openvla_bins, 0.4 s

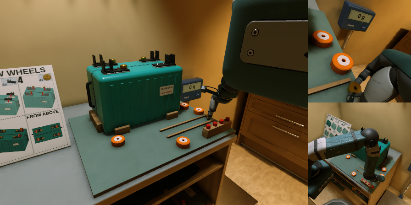R 252 58 788, -22 86 46, 34 -38 86, 9, tips 15 28 124, 15 62 125, 6 44 69. Base. Camera 399, 1 -91 -41

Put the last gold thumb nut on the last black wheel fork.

128 112 121 128 128 128 0 128 128 128 128 128 128 128 128 126 128 128 128
